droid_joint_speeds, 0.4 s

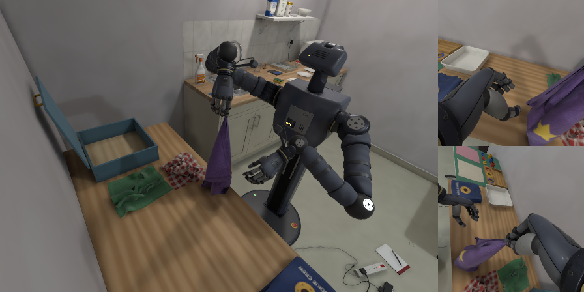R joints 119 45 -83 97 106 -77 14, 513 -133 1297, 0 0 -100, 72 69 0, 0, tips 14 48 123, 22 50 126, 5 47 125, -13 47 122, -28 49 109. L joints 56 34 -60 134 24 -87 117, 491 15 1090, 28 -65 -70, -92 -39 -1, 41, tips 15 -19 124, 21 -75 126, 4 -75 126, -12 -76 122, -28 -78 109. Torso joints 740. Base. Camera 1041 333 1690, -58 -53 -62, -72 69 9

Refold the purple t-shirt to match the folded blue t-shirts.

[0.00, 0.00, 0.00, 0.00, 0.00, 0.00, 0.00, 1.00, 0.000, 0.000, 0.000, 0.000, 0.000, 0.000, 0.000, 0.000, 0.000, 0.000, 0.000, 0.000, 0.000, 0.000, 0.000, -0.20, -0.37, -0.25, -0.19, -0.71, -0.19, 0.43, 0.56, 0.000, 0.000, 0.000, 0.000, 0.000, 0.000, 0.000, 0.000, 0.000, 0.000, 0.000, 0.000, 0.000, 0.000, 0.000, 0.002, 0.000, 0.000, 0.000]
